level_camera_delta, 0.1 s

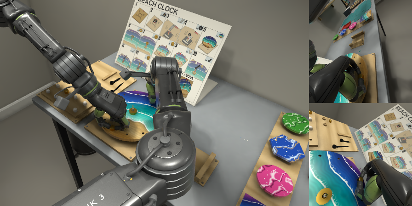R 18 535 601, 0 100 1, -11 -1 99, 4, tips 18 34 105, 18 60 108, 6 45 63, -10 43 56, -22 41 51. L -94 536 455, 0 100 1, -99 0 16, 4, tips 17 -33 106, 18 -59 108, 6 -45 63, -10 -43 56, -22 -42 51. Base. Camera 571, 4 68 73, 100 -6 0

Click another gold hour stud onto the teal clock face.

R500511499499500500497t502517490i505482488m500500500r500500500l500499501 L499511500500500501496t502482491i504518488m500500500r500501500l501500500 B500500500
